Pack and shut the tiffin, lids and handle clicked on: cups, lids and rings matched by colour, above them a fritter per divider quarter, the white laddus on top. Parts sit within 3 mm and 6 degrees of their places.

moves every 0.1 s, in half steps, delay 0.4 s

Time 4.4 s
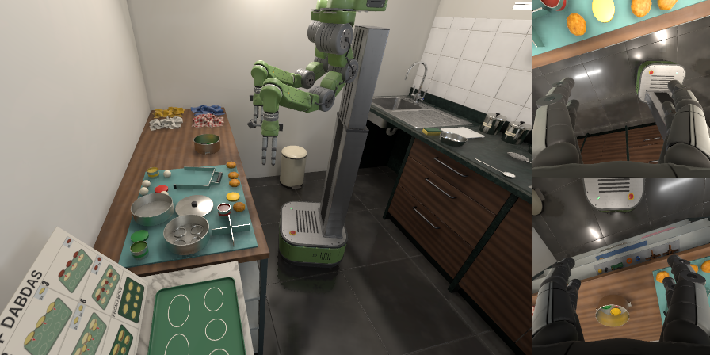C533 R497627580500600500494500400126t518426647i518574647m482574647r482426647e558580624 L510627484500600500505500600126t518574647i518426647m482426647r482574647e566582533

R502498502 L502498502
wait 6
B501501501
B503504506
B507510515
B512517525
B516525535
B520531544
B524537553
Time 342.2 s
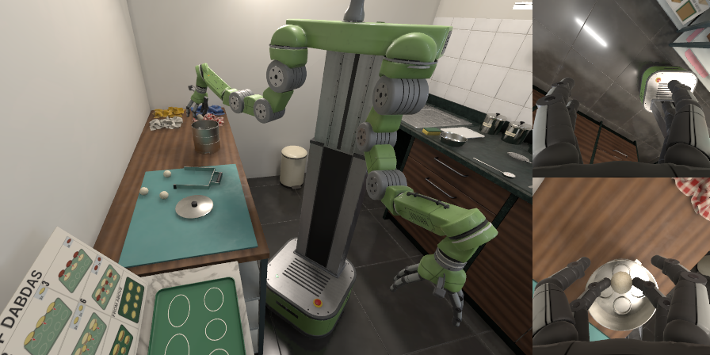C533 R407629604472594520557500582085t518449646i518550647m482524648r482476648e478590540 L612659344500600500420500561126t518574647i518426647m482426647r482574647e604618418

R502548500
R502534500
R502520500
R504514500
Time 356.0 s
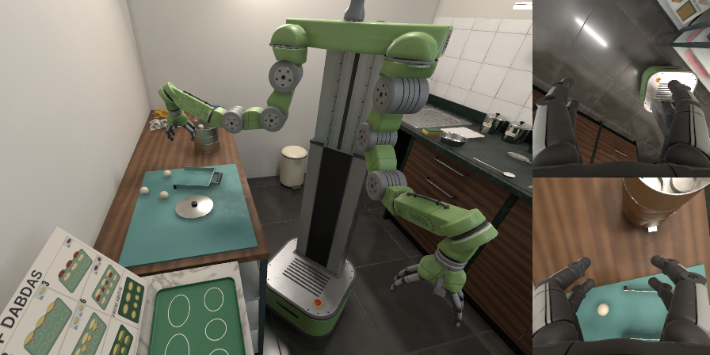C533 R396642539495594534599499515085t518450646i518550647m482550647r482450647e473601506 L612659344500600500420500561126t518574647i518426647m482426647r482574647e604619417

R452528387498462502500
R452528387498464502500
R454528389498466500500
R457526396498470500500
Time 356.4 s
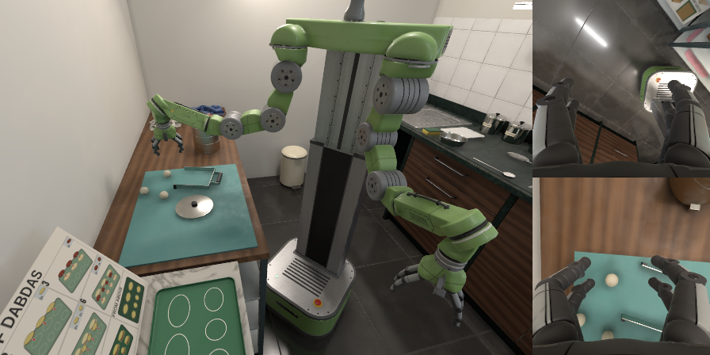C533 R385648515486594531590499543085t518450646i518550647m482550647r482450647e471603497 L612659344500600500420500561126t518574647i518426647m482426647r482574647e604619418

R460522406498476502500
R469518425498482502500
R477514442498486502500
R486508463498490502500
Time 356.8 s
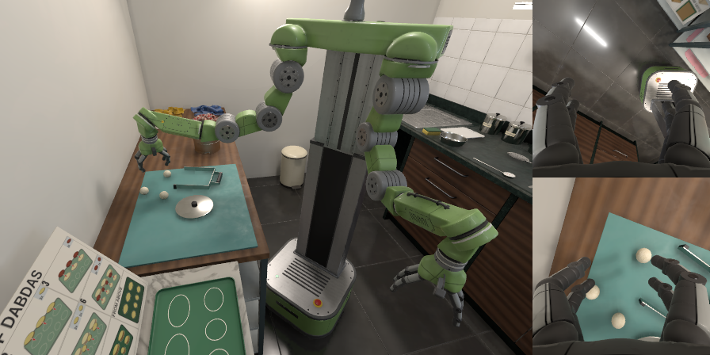C533 R375655492479594527578499563085t518450646i518550647m482550647r482450647e465602488 L612659344500600500420500561126t518574647i518426647m482426647r482574647e604619418

R491504477
R494500487500498502500
R497502490500498500500
R497500494
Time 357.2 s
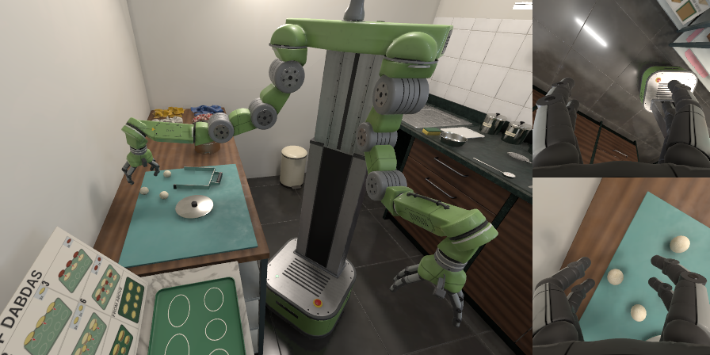C533 R371658480476594524572500570085t518450646i518550647m482550647r482450647e461599482 L612659344500600500420500561126t518574647i518426647m482426647r482574647e604619418

hold
R502498500
hold
hold
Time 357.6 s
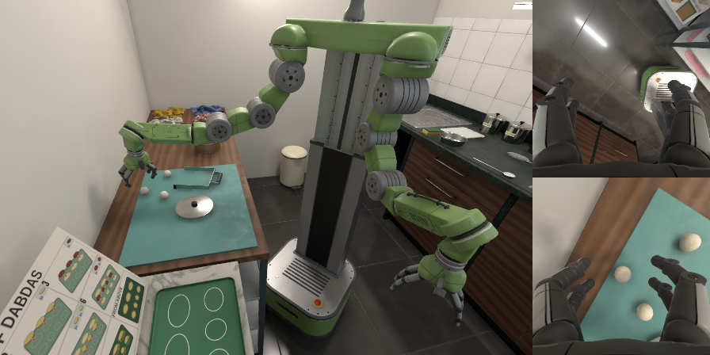C533 R369658478476594524571500570085t518450646i518550647m482550647r482450647e460598481 L612659344500600500420500561126t518574647i518426647m482426647r482574647e604619418

hold
hold
R502498502
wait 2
Ri500501500m500495500r500505500
hold
Rm500495500r500505500
Rm500495500r500505500
Rm500495500r500505500
Rm500495500r500505500
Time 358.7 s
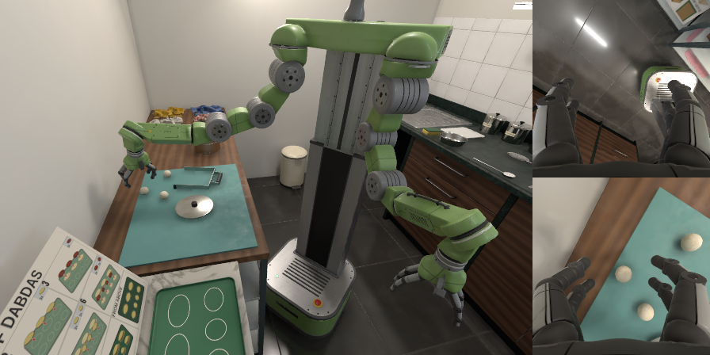C533 R369658478476594524571500570085t518450646i518551647m482547646r482453647e460598481 L612659344500600500420500561126t518574647i518426647m482426647r482574647e604619418

Rm500495500r500505500
Rm500495500r500505500
Rm500496500r500504500
Rm500496500r500504500
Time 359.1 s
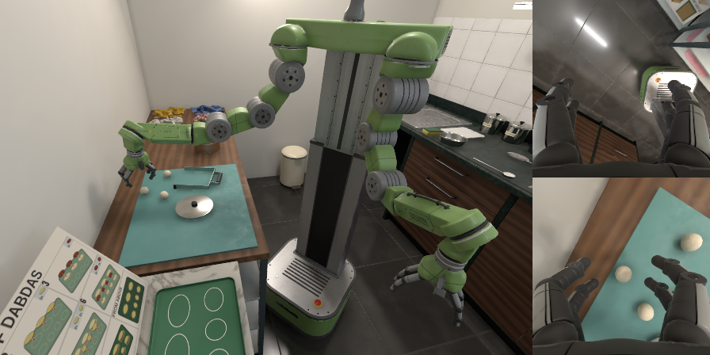C533 R369658478476594524571500570085t518450646i518551647m482542646r482458647e460598481 L612659344500600500420500561126t518574647i518426647m482426647r482574647e604619418

Rm500496500r500504500
Rt500499500r500504500
R502500502m500497500r500504500
R503516506m500497500r500503500
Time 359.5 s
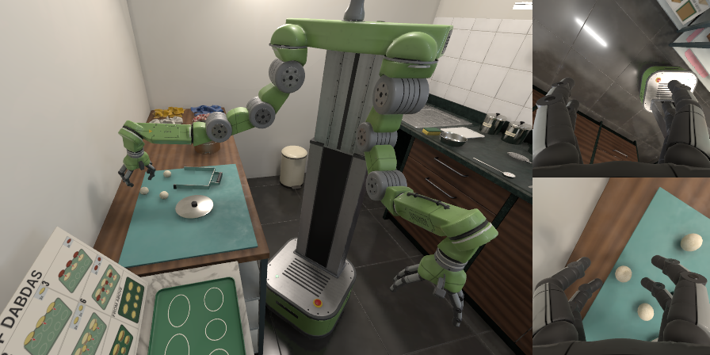C533 R369658478476594524571500570085t518449646i518551647m482535647r482465647e460598481 L612659344500600500420500561126t518574647i518426647m482426647r482574647e604619418

R503532508m500497500
R503540508
R503538506r500501500
R504532503
R504522502
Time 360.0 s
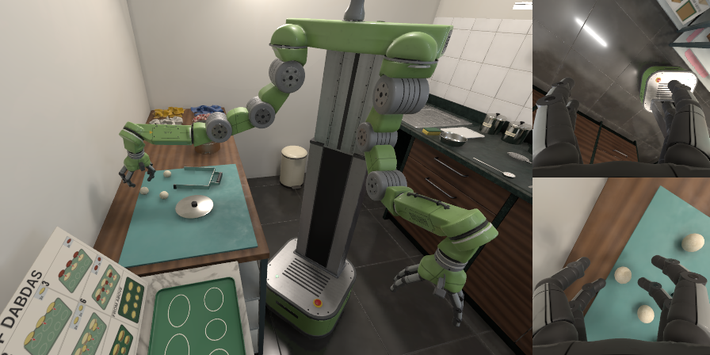C533 R370663479476594524571500570086t518449646i518551647m482532647r482468647e460599481 L612659344500600500420500561126t518574647i518426647m482426647r482574647e604619418

R502514502
R502510502
hold
hold
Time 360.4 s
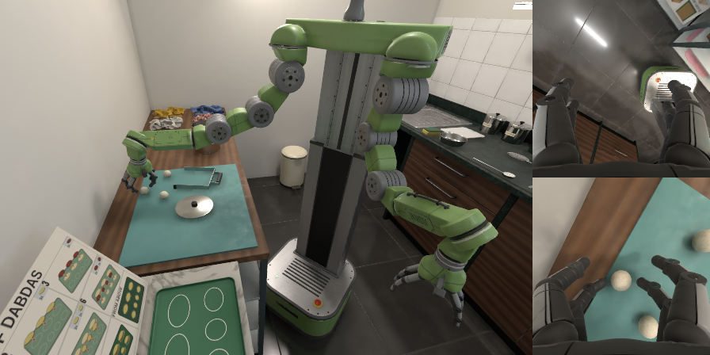C533 R370670480476594524571500570086t518449646i518551647m482532647r482468647e460600481 L612659344500600500420500561126t518574647i518426647m482426647r482574647e604619418

hold
R502498500
Rm500497500r500503500
Rm500498501r500502501
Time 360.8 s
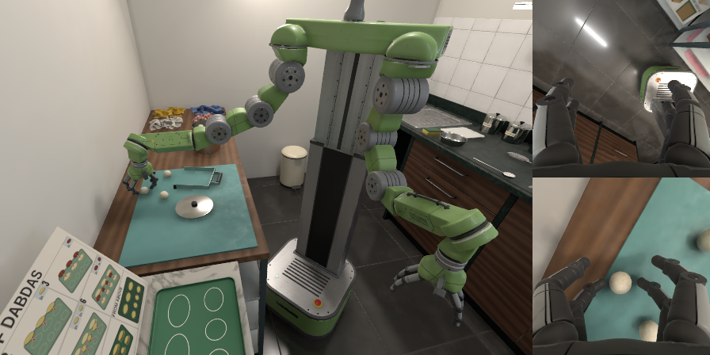C533 R370671480476594524571500570086t518449646i518551647m482530647r482470647e459600481 L612659344500600500420500561126t518574647i518426647m482426647r482574647e604619418

Rm500498501r500502501
Rm500498500r500502500
Rm500497500r500503500
Rm500497500r500503500
Rm500497500r500503500
Rm500497500r500503500
Rm500497500r500503500
Rm500497500r500503500
Rm500497500r500503500
Rm500496500r500504500
Rr500504499
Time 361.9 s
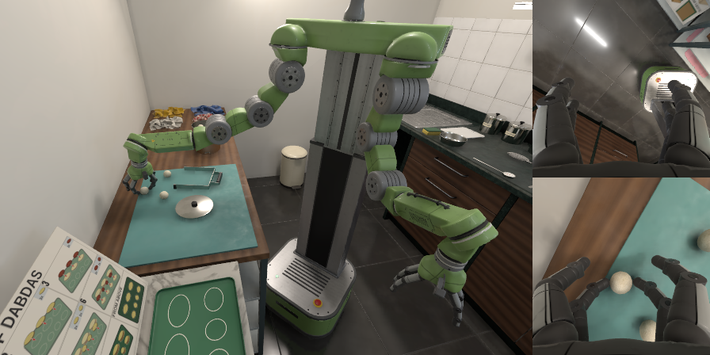C533 R370671480476594524571500570086t518449646i518551647m482525647r482475648e459600481 L612659344500600500420500561126t518574647i518426647m482426647r482574647e604619418

R502496502
R502492502
R502486500m500496499
R502478500
R502474502
R502476502
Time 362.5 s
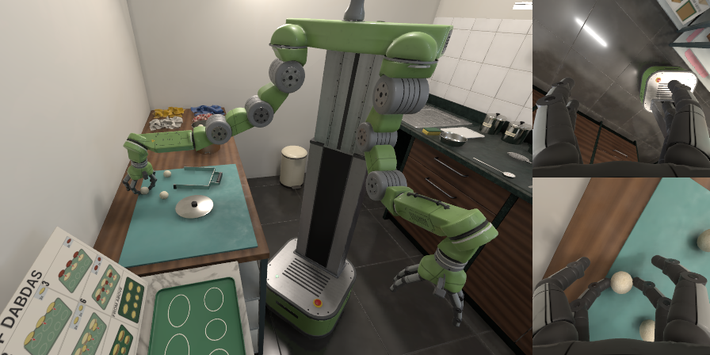C533 R370671480476594524571500570086t518449646i518551647m482524648r482476647e459600481 L612659344500600500420500561126t518574647i518426647m482426647r482574647e604619418

R502480502
R502486500
hold
hold
